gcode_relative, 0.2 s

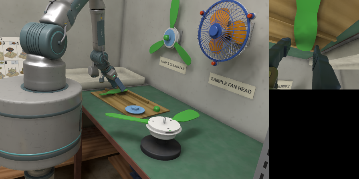R 439 414 50, 52 34 -78, -44 89 9, 68. Camera 34 -916 481, 36 88 -31, 93 -34 10

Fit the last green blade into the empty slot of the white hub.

G91 G1 X-0.4 Y-0.8 Z-2.1
